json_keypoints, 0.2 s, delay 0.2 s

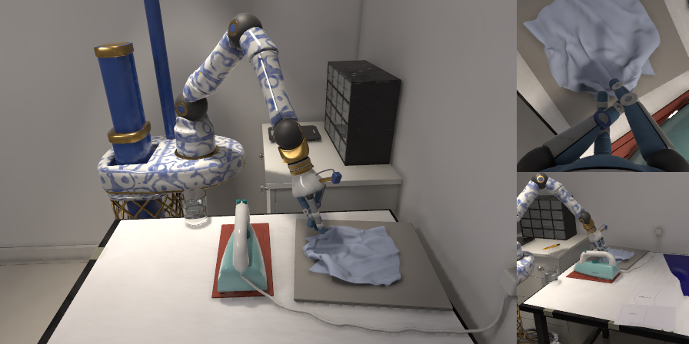R 444 -409 81, 33 -27 -90, -89 -41 -20, 31, tips 0 34 130, 13 13 156, -16 8 156. Camera 286 -1172 618, 0 90 -45, 100 -1 -4
{"arm": {"points": [404.4, -376.7, 189.7, 466.8, -398.7, 86.5, 422.0, -419.6, 76.2], "thumb": [0.0, 33.7, 130.1], "index": [13.2, 12.7, 155.6], "middle": [-15.7, 8.1, 155.9]}}

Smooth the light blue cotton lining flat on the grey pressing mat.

{"arm": {"points": [399.0, -366.5, 178.7, 460.5, -385.5, 74.3, 420.9, -416.2, 68.8], "thumb": [0.0, 34.2, 129.8], "index": [12.7, 12.7, 155.3], "middle": [-15.2, 8.0, 155.8]}}
